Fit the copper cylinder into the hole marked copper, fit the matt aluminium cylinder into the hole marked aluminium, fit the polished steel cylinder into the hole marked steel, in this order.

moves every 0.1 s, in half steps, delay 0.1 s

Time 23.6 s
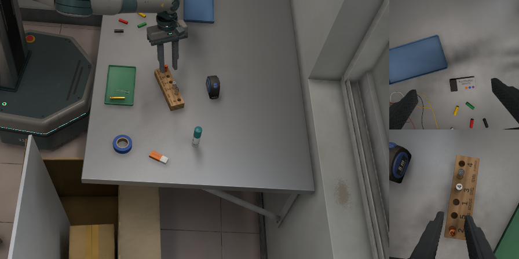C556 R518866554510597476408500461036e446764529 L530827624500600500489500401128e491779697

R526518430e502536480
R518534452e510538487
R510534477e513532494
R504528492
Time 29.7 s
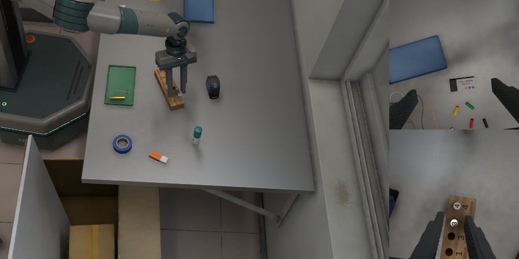C556 R525873535510597476408500462035e446772524 L530827624500600500489500401128e491779697

hold
R498498501
hold
R498492501
R498482501
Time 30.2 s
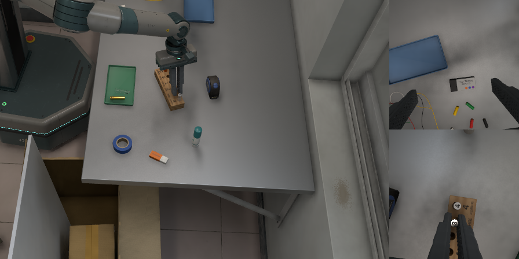C556 R526873535510597476408500462010e446772524 L530827624500600500489500401128e491779697

R498464501
R497446503
R494438512
R487440528
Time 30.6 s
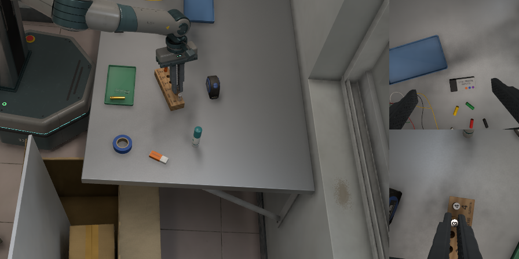C556 R526868535510597476408500461010e444770524 L530827624500600500489500401128e491779697

R483466537
R486500534
R490526523
R494534512e516522500
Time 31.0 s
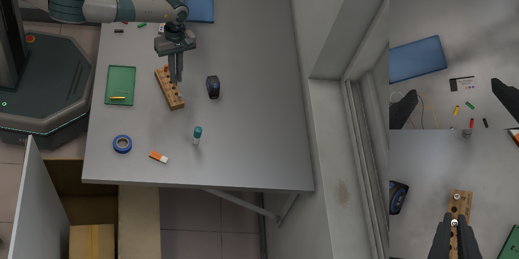C556 R524861540510597476408500462010e443765525 L530827624500600500489500401128e491779697

R497526505
hold
hold
hold
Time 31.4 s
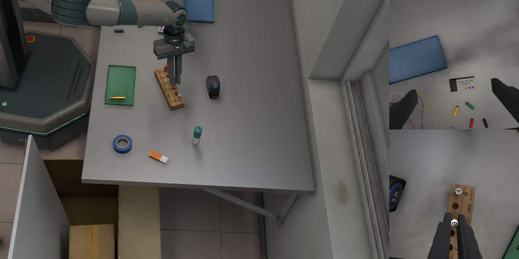C556 R523867541510597476408500462010e444768525 L530827624500600500489500401128e491778697

R497498503
R498502501
R498504501
R498506501
